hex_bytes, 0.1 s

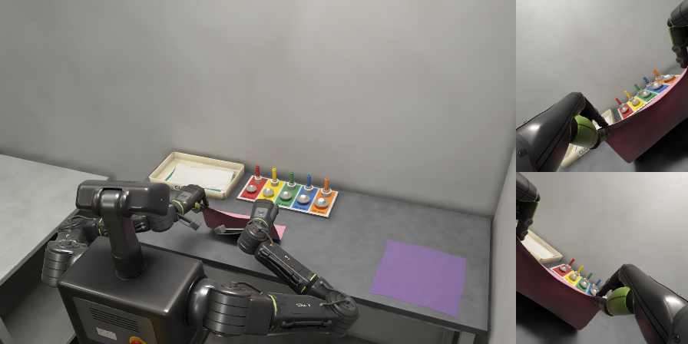R -28 1021 1219, 14 79 60, 18 -62 77, 0, tips 16 41 125, 17 53 126, 7 45 63, -10 43 56, -22 42 51. L -218 1021 1294, 29 78 55, -37 62 -69, 0, tips 14 -36 124, 17 -47 124, 7 -45 63, -10 -43 56, -22 -42 51. Base. Camera 1172, -3 57 82, 100 5 0

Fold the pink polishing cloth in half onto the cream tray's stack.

7FA88E7CC84480F7EBFFF8008008008008008008008008008008008008008008007F27747CC7C4813813FFF800800800800800800800800800800800800800800800800800800
